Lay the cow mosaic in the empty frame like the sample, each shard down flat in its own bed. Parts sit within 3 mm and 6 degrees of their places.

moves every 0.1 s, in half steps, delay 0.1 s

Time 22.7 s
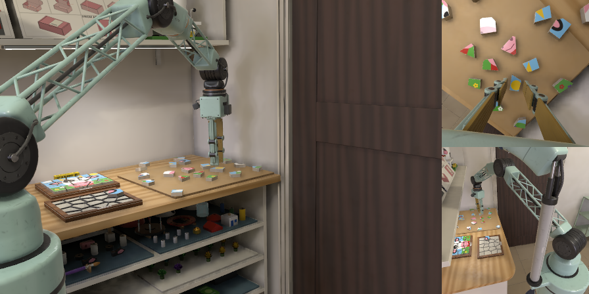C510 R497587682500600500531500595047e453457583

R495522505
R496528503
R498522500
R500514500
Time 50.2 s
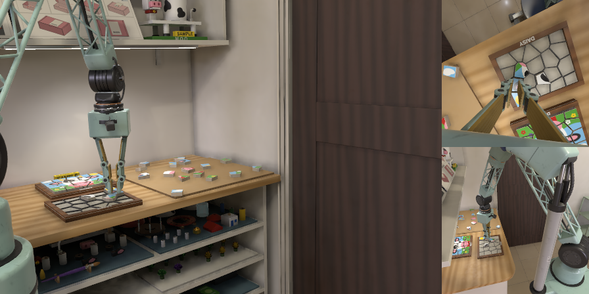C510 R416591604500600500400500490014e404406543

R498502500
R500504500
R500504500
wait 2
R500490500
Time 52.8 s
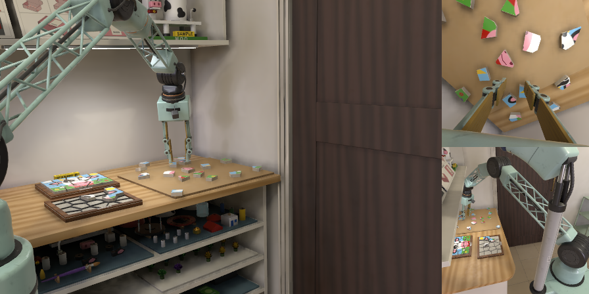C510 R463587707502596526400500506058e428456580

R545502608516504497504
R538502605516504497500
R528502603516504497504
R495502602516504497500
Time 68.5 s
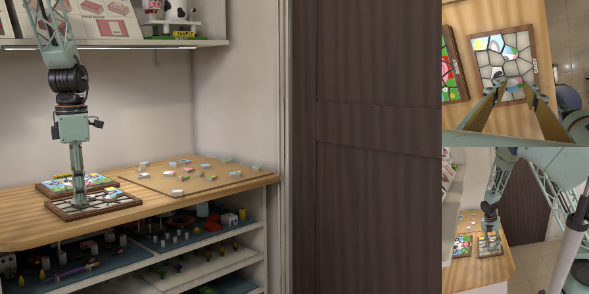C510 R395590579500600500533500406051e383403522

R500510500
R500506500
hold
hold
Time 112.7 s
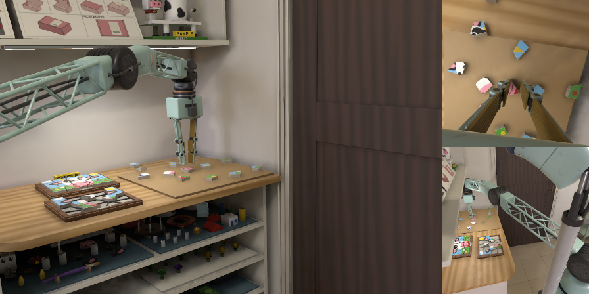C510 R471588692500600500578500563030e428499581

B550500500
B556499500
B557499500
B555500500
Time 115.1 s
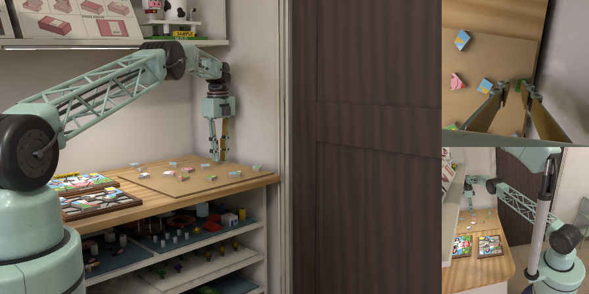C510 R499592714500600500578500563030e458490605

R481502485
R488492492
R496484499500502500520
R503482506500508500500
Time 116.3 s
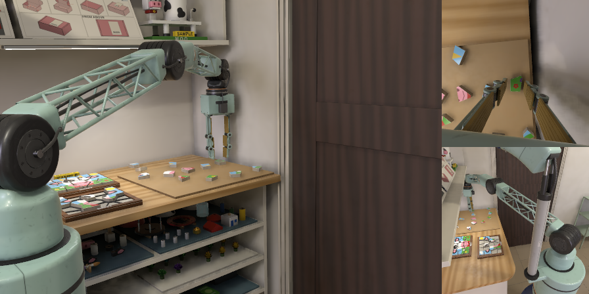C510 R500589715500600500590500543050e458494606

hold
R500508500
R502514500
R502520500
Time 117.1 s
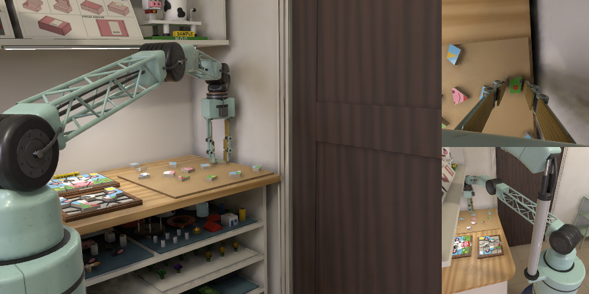C510 R500593715500600500590500543050e458495606

R500500500500500500460
R500500500500500500460
R500500500500500500460
R500500500500500500460
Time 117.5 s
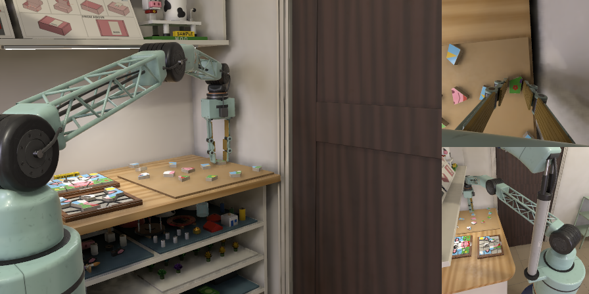C510 R500593715500600500590500543036e458495606

R500500500500500500490
R500500500500500500490
R500500500500500500490
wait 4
R500484500
R500468498500498500500
R495466493500496500500
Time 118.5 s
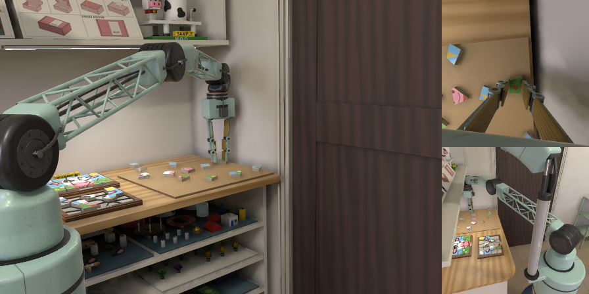C510 R500591715500600500590500543035e458494605

R491478485500494500500
R480484469500490500500
R472478452500482500500
R463478437500476500500
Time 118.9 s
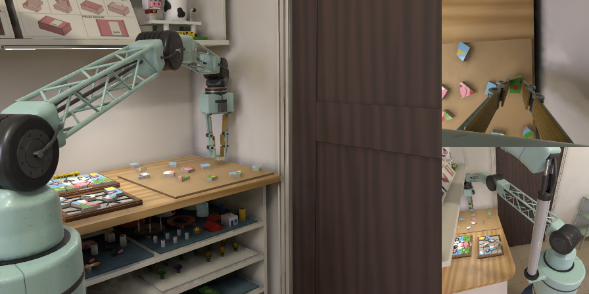C510 R497586710500600500587500549035e456477601

R457486426500474500500
R451494415498470500500
R448496407496468503500
R442498398494464503500
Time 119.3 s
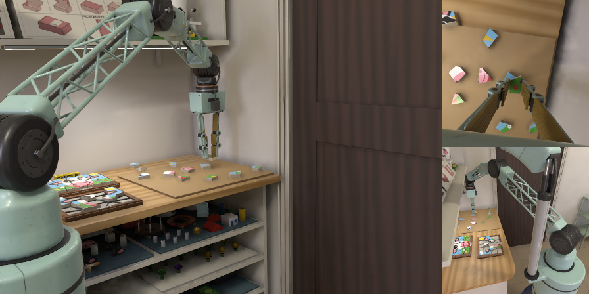C510 R488584694501600502575498566035e449450589

R436498387494460503500
R431496382494456501500
R429496380494456501500
R429498380494456501500
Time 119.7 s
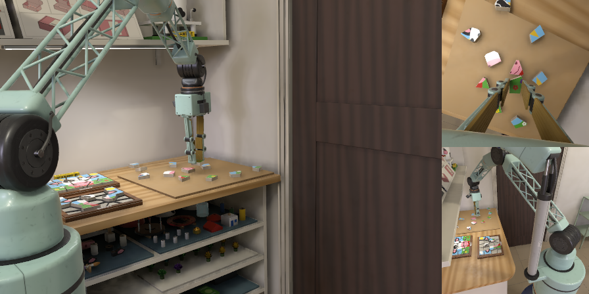C510 R474584671501600503552497586035e441428575

R431498380492456503500
R431498380492456503500
R431498380492456503500
R429498380492456501500
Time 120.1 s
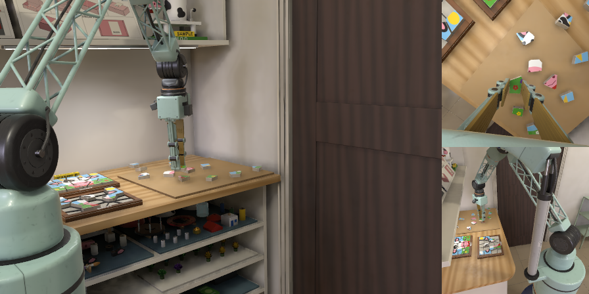C510 R459583645501600503521497598035e433413562

R431498382492456501500
R431500382492456503500
R431500380494456503500
R431502382494456503500
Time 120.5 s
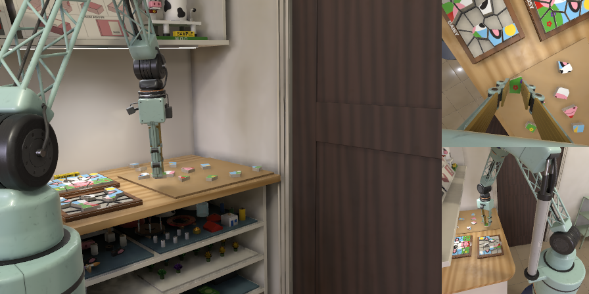C510 R444583619501600502488498599035e425401549

R431504384494458501500
R440510397492462503500
R449516413494468503500
R465516439494476503500
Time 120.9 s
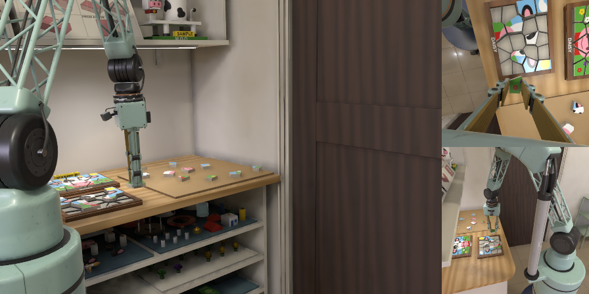C510 R430584596501600502460498592035e418394540

R477510463494486503500
R491504483494494503500
R497502496496498501500
hold
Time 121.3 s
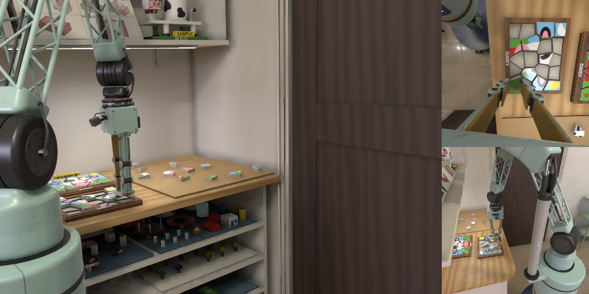C510 R426586588500600500451500587035e417394540

hold
R500510502
R500518502
R500522502
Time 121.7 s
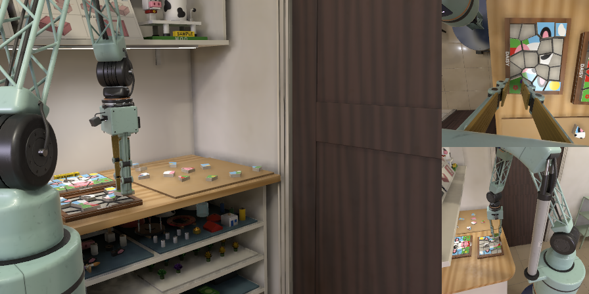C510 R426588589500600499451501587035e417395542

R500520500
R500516500
R500512500
hold
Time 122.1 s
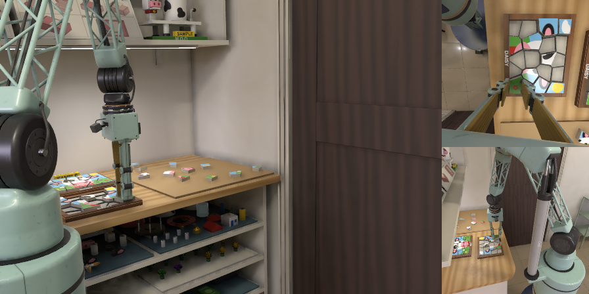C510 R426591589500600499451501587035e418398545

hold
hold
R500502500
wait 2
R500502500500500500510
R500502500500500500506
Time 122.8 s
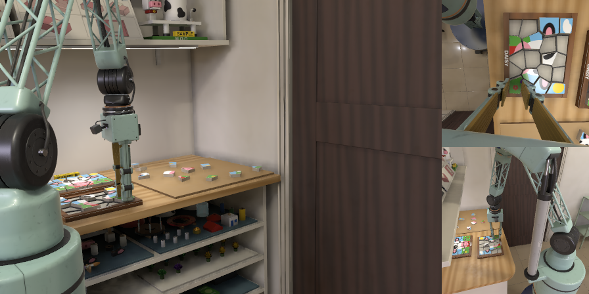C510 R426592589500600500451501587035e418398546

hold
R500500500
R500490500
R500478500
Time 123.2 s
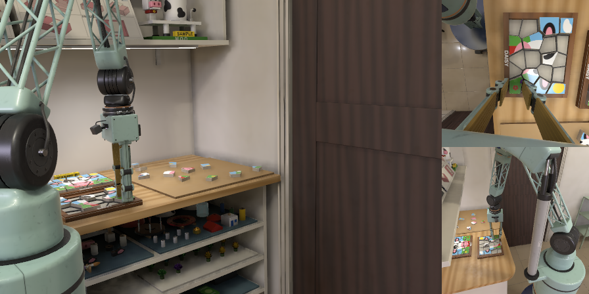C510 R426592589500600499451501587041e418397545

R507472507500500500505
R519476515500504500500
R542484533500508502510
R568484553500514500500
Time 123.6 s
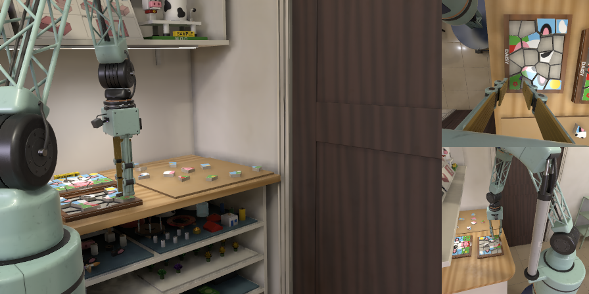C510 R429586591500600500453500588049e420395542

R589486570500518500505
R598494577500520500500
R603500580500520498505
R601502580502520498500
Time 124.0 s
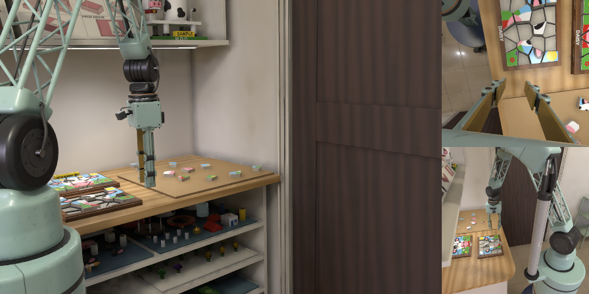C510 R448584606498600499465500594059e431401547

R601500580503520495506
R603500580503522495500
R601500580503522495505
R603500580503520495500
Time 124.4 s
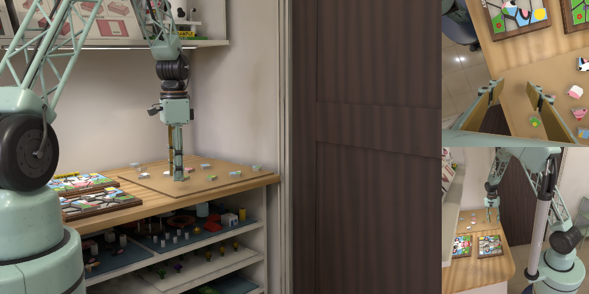C510 R472584625498600498481501598073e443410555

R603500582503520495505
R603502582503520495500
R601502580503520495505
R601502580503520495500
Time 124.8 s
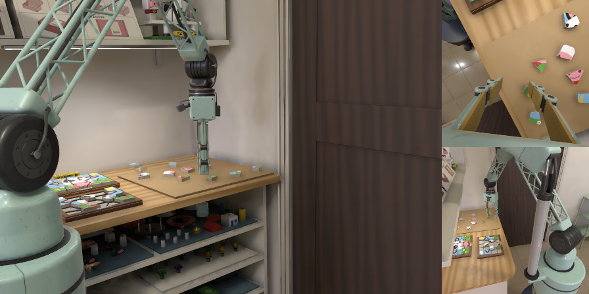C510 R491584640498600498494502600081e455422564

R601502580503522495505
R603502582503522495500
R601504582505520495505
R601510580505520495500
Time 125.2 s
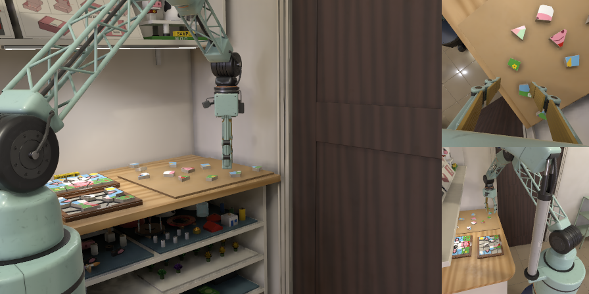C510 R513583657498600498510503599091e467438572

R592514574505518495500
R578518566504516497500
R559516549506512497500
R538514534505508495500
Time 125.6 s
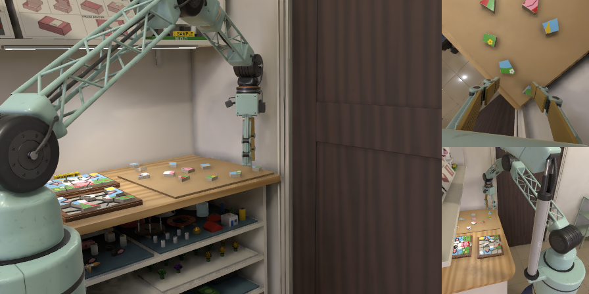C510 R531586671498600498522503597093e477457580

R519506519
hold
hold
hold
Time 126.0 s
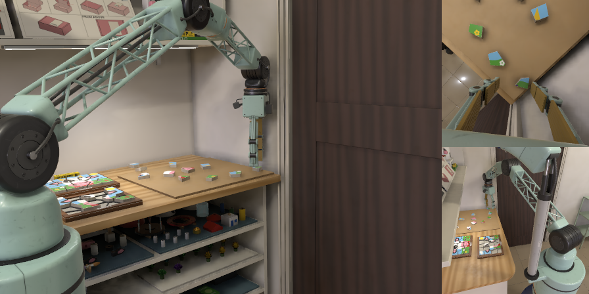C510 R535587674499600500525501597093e478459581

hold
hold
R498512502
R498524502500502500500
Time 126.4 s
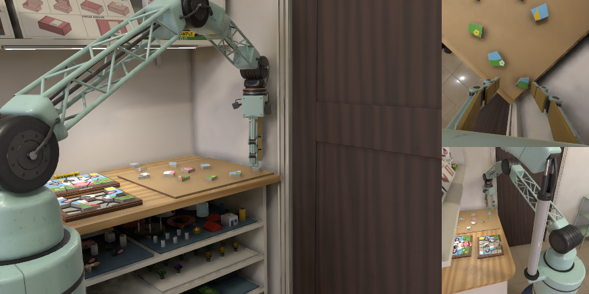C510 R535587674500600500525500597093e477459581

R498528502
R500518500
R500510500
hold
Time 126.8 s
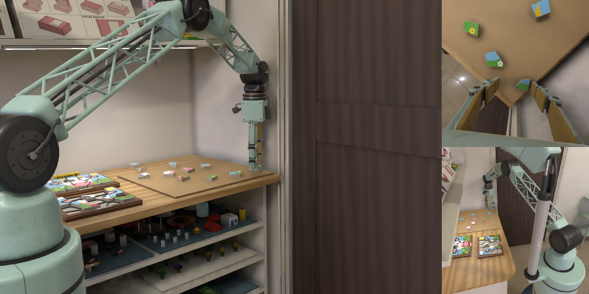C510 R534592674500600500525500597093e478461582

R500502500
R500500500500500500460
R500500500500500500460
R500500500500500500460
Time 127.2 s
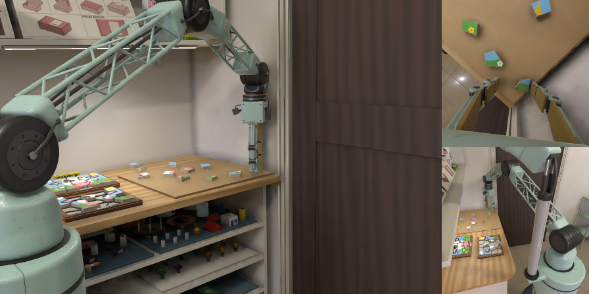C510 R534593674500600500525500597090e478461582

R500500500500500500460
R500500500500500500460
R500500500500500500460
R500500500500500500460
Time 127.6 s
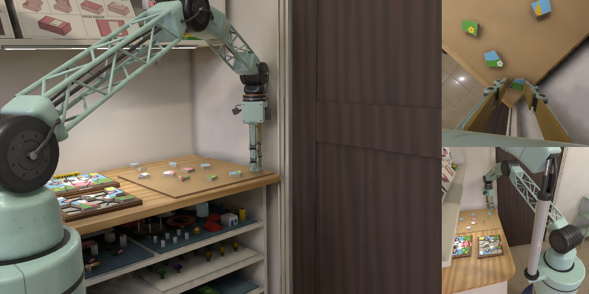C510 R534593674500600500525500597041e478461582

R500500500500500500490
R500500500500500500490
R500500500500500500490
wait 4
R500484500
R498468498
R486464490500502500500
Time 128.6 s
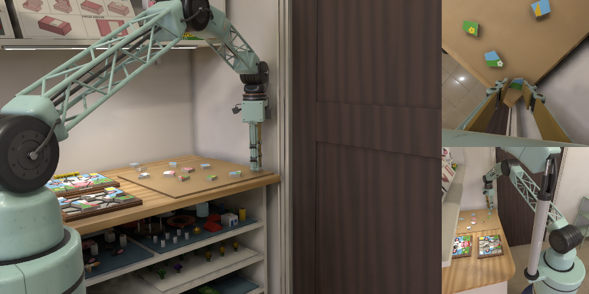C510 R534589674500600500525500597040e477459581

R470474479500506500500
R443480461498510500500
R417478443498514500500
R401486434498516500500
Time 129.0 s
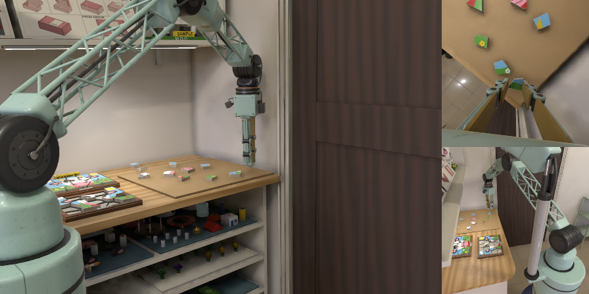C510 R523585667501600501532499595040e470444576

R396492428498516502500
R394498427497518505500
R396498426495518505500
R396498428495518505500
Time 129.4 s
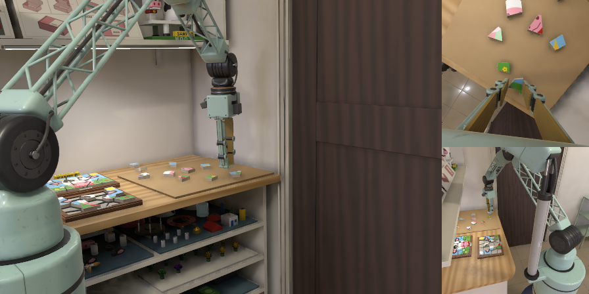C510 R501584651502600502544497590040e457426567

R396498428495518505500
R396496428497518505500
R394498429496518503500
R394498427494518503500
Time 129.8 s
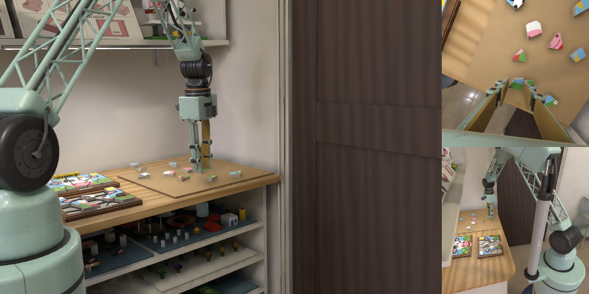C510 R479583636502600502556497583040e445414559

R394498429495518505500
R396498428497518505500
R396498428497518505500
R396498428497518505500
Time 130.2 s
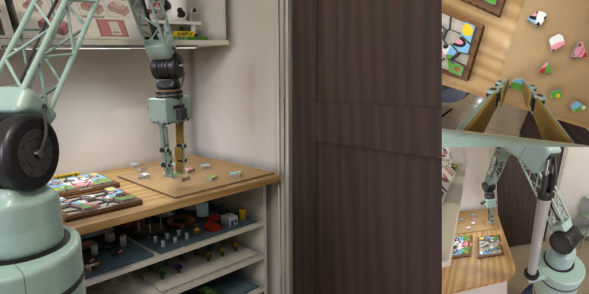C510 R456583620502600502567497574040e433404551

R394500429495518505500
R396504428497516505500
R399508432496516503500
R413512440497516505500
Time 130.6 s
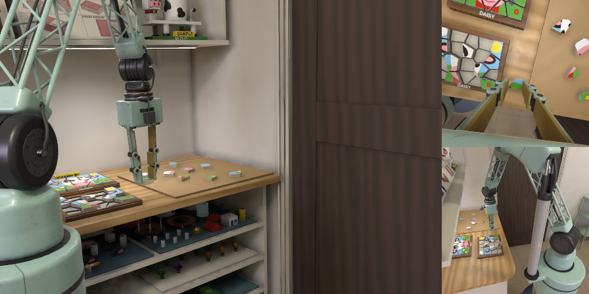C510 R434583605502600502576497565040e420397545

R427514452497512505500
R452512468497508505500
R468508481497506505500
hold
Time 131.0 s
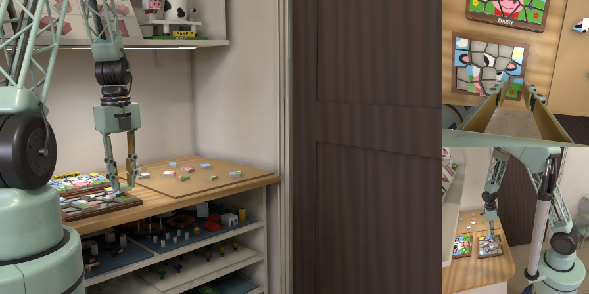C510 R423586597501600501580499560040e414396543

R496502501
R500500502
hold
hold
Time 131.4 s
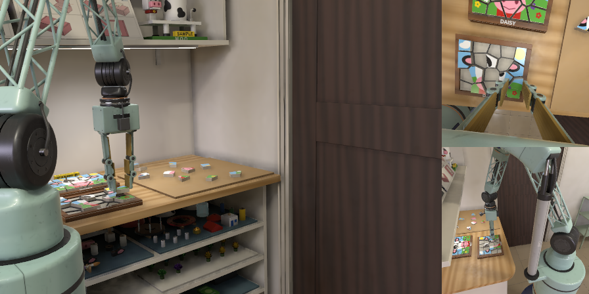C510 R422586597499600500580500560040e415396544

R500508500
R498516500
R498518500
R500514500
R500512500
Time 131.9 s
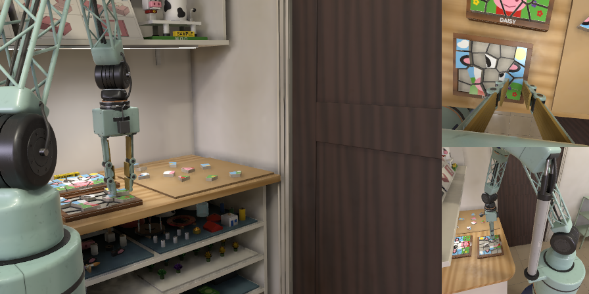C510 R422589597500600500580500560040e415398547

R500508502
R500504500
R500500500
hold
hold
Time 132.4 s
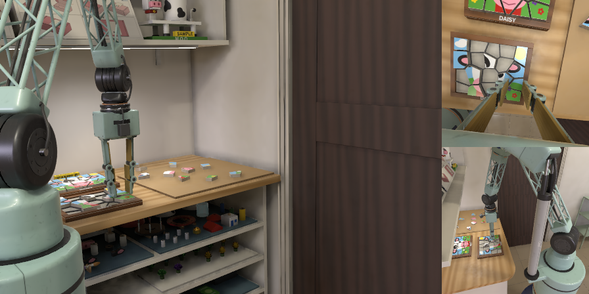C510 R422590597500600500580500560040e415399548

R500500500500500500510
R500500500500500500506
hold
hold
hold
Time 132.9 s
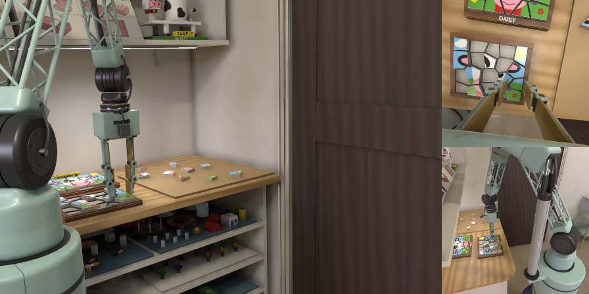C510 R422590597500600500580500560046e415399548

R500494500
R500486500
R503488504
R505496507500500500471
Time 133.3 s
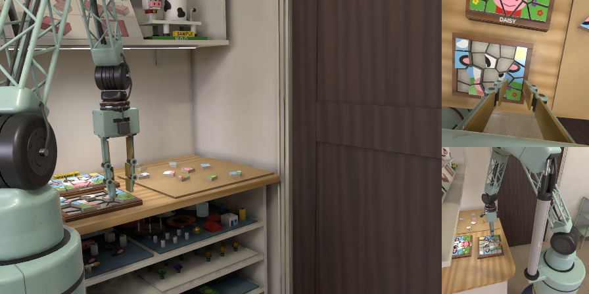C510 R422588597500600500580500560046e415398546

R505504505
R502504502
R500506500
R500508500
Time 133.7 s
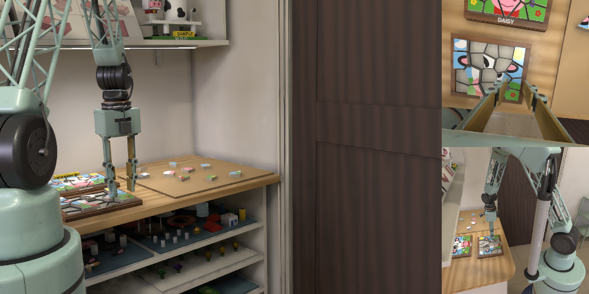C510 R423589598500600500580500560046e415398547

R500512500
R500512500
hold
hold
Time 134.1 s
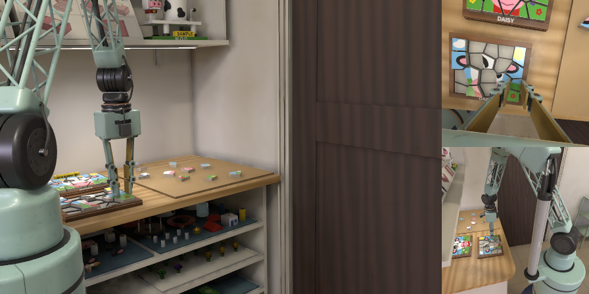C510 R423591598499600500580501560018e416399548

hold
hold
hold
hold
R500492500
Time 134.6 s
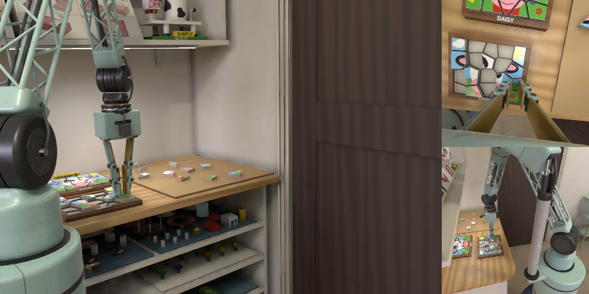C510 R423591598500600500580500560017e415399548

R500480502500500500503
R505482515502500500500
R511494539502500502506
R519500574505502503500
